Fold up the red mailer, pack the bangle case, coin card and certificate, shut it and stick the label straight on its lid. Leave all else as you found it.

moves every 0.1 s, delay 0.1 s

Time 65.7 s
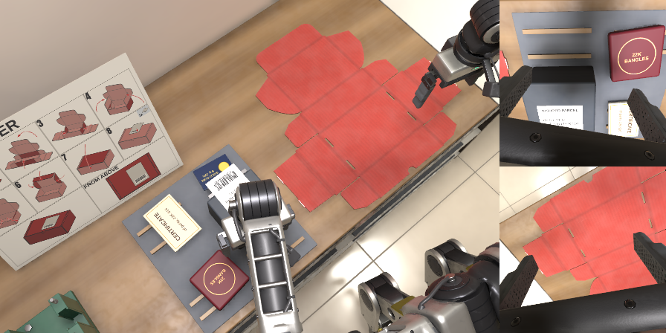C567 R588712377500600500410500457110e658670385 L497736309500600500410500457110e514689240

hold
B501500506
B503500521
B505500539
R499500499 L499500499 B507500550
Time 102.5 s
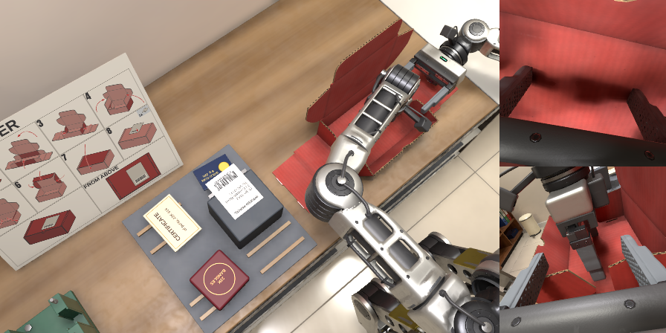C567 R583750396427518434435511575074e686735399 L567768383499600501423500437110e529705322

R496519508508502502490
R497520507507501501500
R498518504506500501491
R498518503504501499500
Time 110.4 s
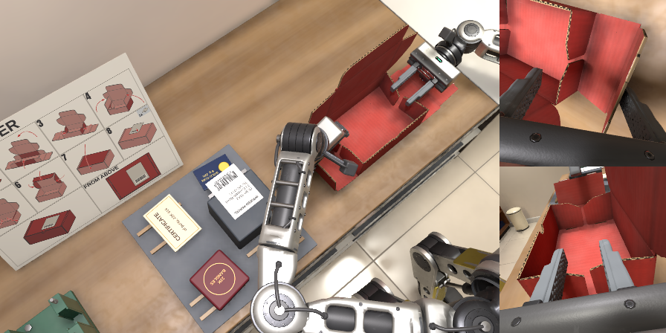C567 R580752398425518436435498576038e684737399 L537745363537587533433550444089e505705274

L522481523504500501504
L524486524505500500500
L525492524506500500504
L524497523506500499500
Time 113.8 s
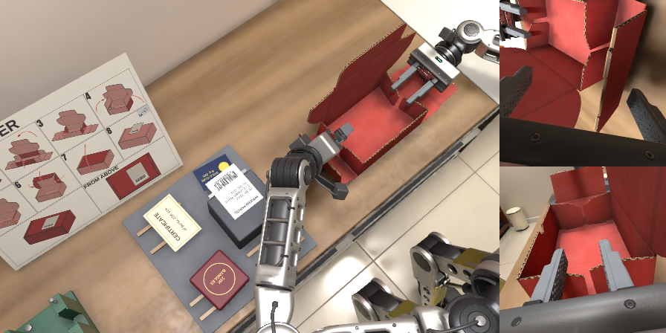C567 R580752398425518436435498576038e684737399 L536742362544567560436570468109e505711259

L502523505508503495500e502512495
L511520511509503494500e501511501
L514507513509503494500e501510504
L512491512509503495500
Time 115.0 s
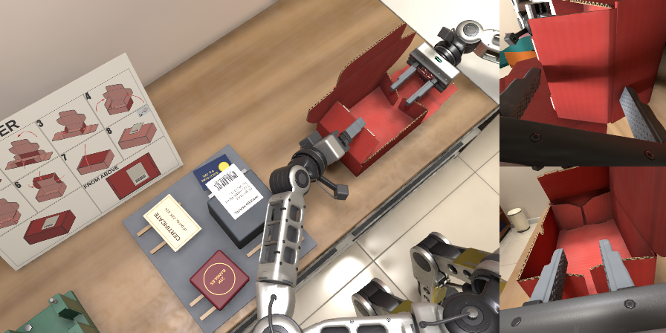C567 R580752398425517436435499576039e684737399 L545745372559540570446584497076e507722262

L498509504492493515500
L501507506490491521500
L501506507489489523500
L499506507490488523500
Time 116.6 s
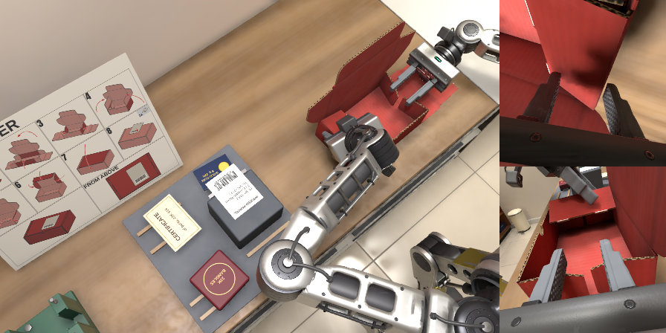C567 R580752398426518436435502576041e684736399 L543754377478578558417516447050e509704292

L498514500495493508500
R502511503500500496500 L498514500494493507496e509499520
L497514500493492508500e511499523
Re500498500 L497513499493492508492e512500523
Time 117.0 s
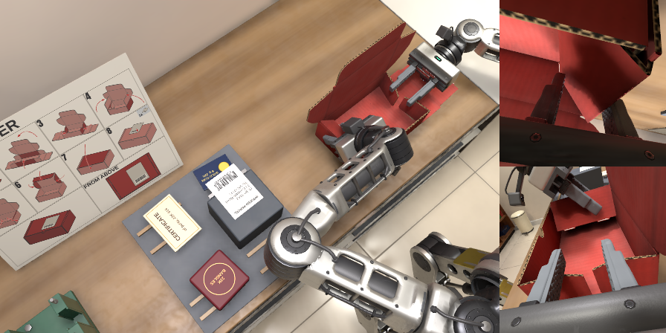C567 R580751398426519435435505576043e684736399 L542758377464578551421504438041e512704299

L497511499494494506500
L498507499497497503490
L498506499
L499506500499500500490
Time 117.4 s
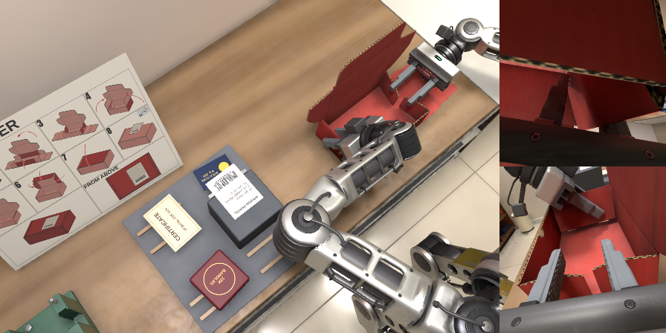C567 R580751398426519435435505576043e684735400 L541761376453578542427493432029e515704305

L498505500499500499490
L498504500500501498490
L497503499501503497490
L496502499502503497490
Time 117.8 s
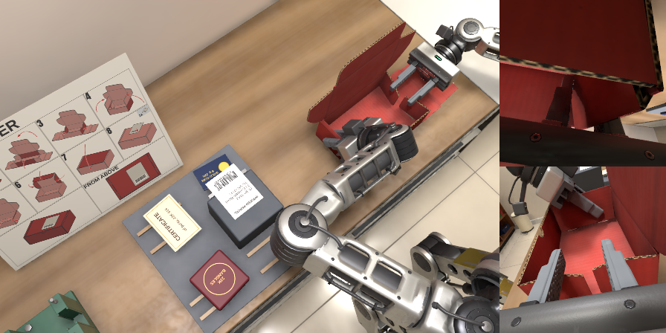C567 R580751398426519435435505576043e684735400 L541762376456579544426496433021e514704303

L496502499501501499491
L496501499500500500491
L496501499499500500492
L497501500499500501493
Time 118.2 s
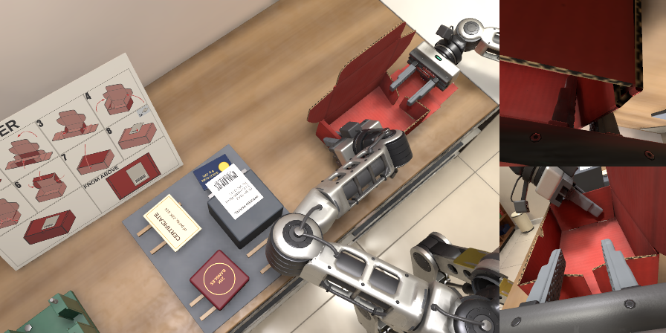C567 R580751398426519435435505576043e684735400 L541762375461578548423501436014e512705299

L497501500499500501493
L497501500499500500494
hold
hold
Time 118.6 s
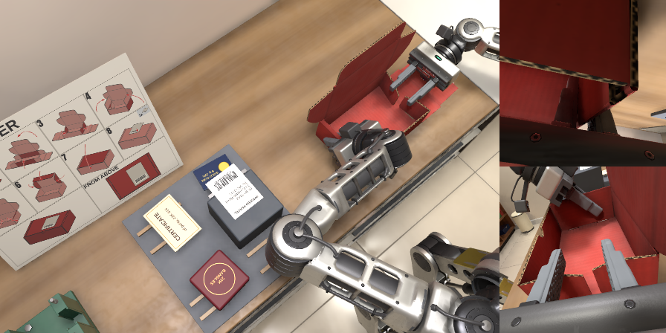C567 R580751398426519435435505576043e684735400 L540762375461579548423501436011e512705299

hold
hold
L498501501499500501505
L498506501
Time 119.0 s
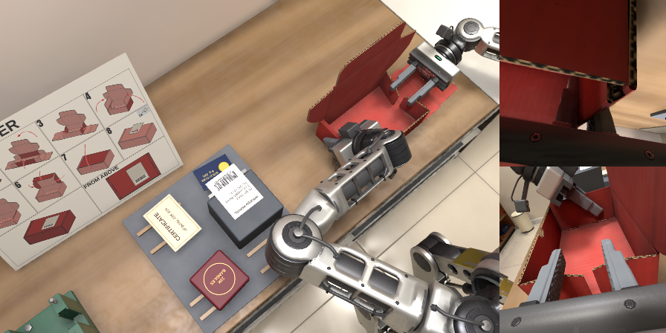C567 R580751398426519435435505576043e684735400 L540762375461579548423500436010e512705299

L498510501500500500500
L498514500
L499517500
L499518500
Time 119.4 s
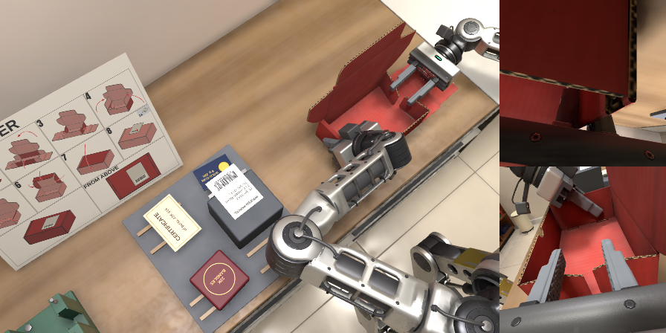C567 R580751398426519435435505576043e684735400 L540763375460578549423500436010e512706299

L499519501
L499520501
L499521501
hold
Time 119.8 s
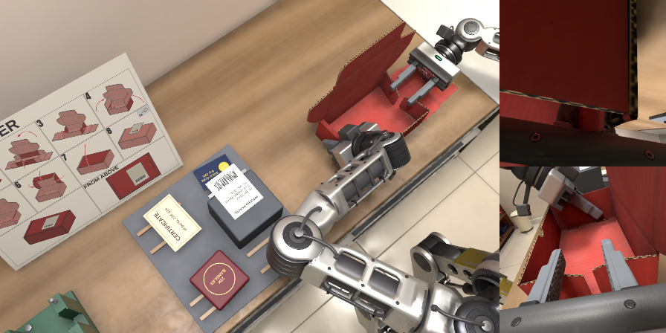C567 R580751398426519435435505576043e683735400 L540764375460579547424500435010e512707299

hold
hold
L498522502
L498524502
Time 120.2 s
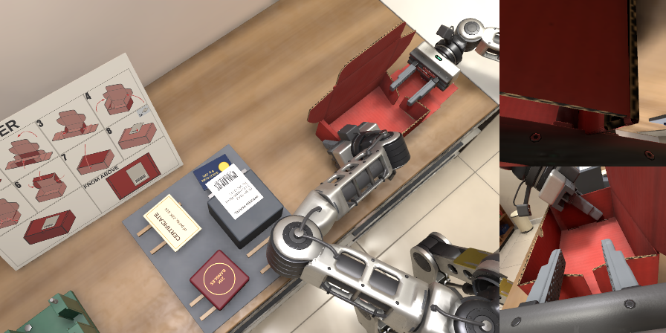C567 R580751398426519435435505576043e684735400 L540765375461579546424500435010e512707299

L498524502
hold
hold
L498515502501501502508
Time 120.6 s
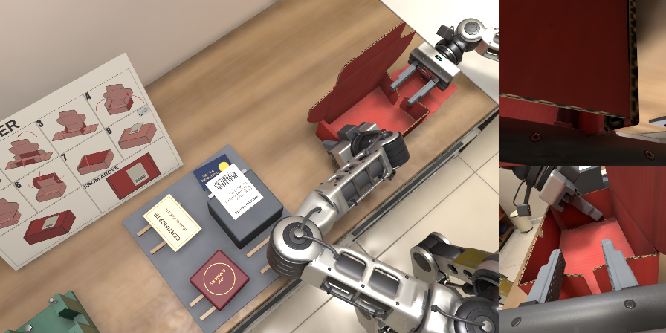C567 R580751398426519436435505576044e684735400 L540765375461580546424500435010e512707299

L498508502501501502510e500499501
L498499503502501502505
L498493503
L498493503
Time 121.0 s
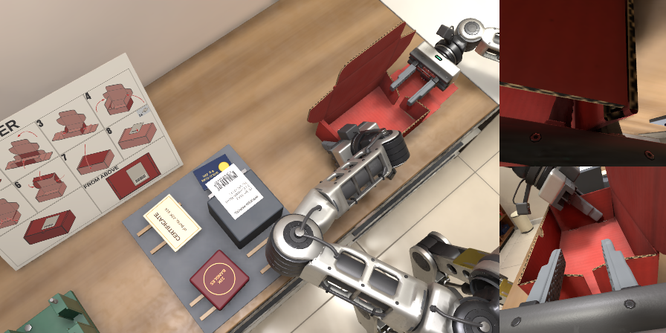C567 R580751398426519435435505576043e684736400 L540764375462580546423500436015e512706299

hold
hold
hold
hold
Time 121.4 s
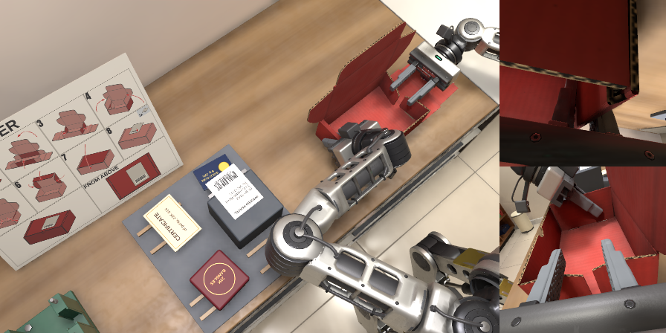C567 R580751398426519435435505576043e684736400 L540762375461579547423500436015e512705299

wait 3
L500501500
L500501499
hold
hold
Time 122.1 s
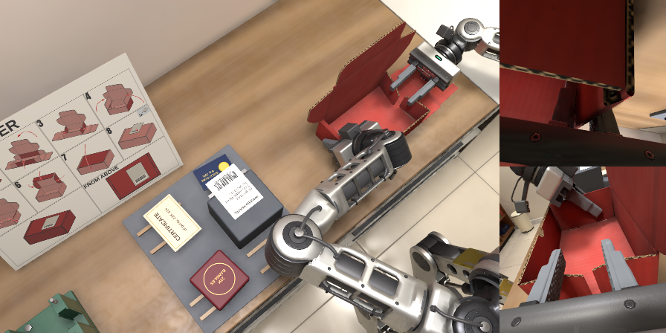C567 R580751398426519435435505576043e684736400 L540762375460579547423500436015e512705299

hold
L500501501499499501500
L500501501498497502500
L500501501498497502500
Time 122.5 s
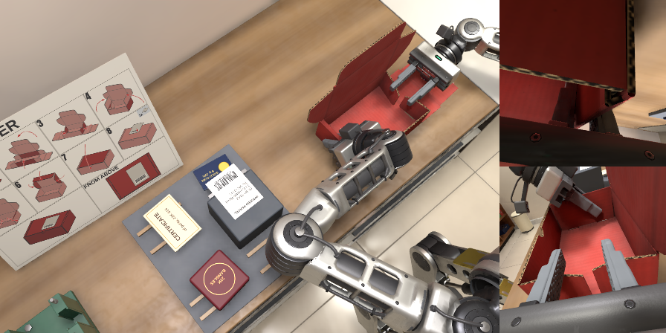C567 R580751398426519435435505576043e684736400 L540762375459579546424499435015e512705299

L500501501498498502500
hold
hold
L500501501500500500497
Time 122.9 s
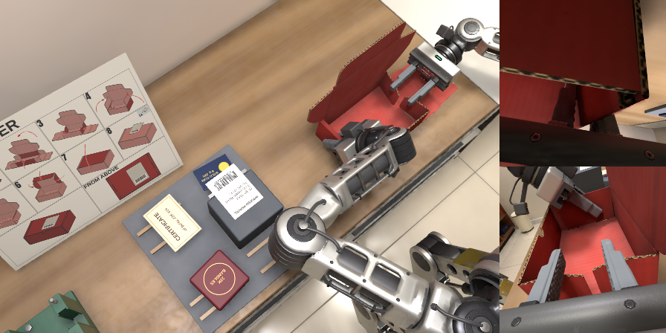C567 R580751398426519435435505576043e684736400 L540762375456579544426496433015e513705302

L500501501500500500496
hold
hold
L501501501500500500497
hold
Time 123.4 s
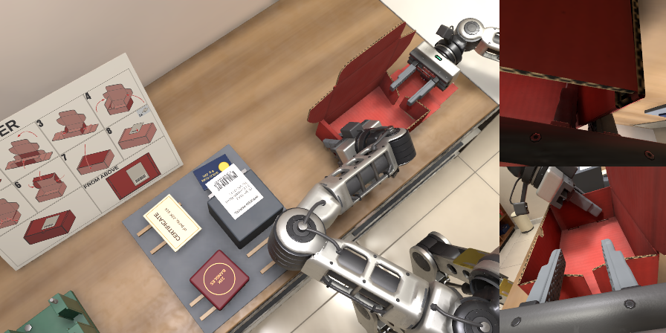C567 R580751398426519435435505576043e684736400 L540762375456578544426496433012e513705302

L500501502500500500497
L500501502500500499500
L499500502500500499496
L499500501500501499504
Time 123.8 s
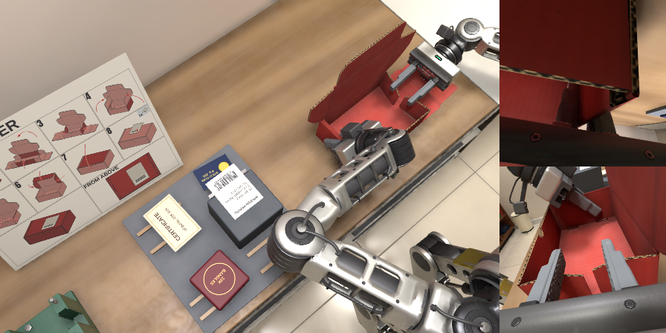C567 R580751398426519435435505576043e684736400 L540762374458579545425498434010e513705300

L499500501500501499500
L499500501501501499500
hold
L499500501
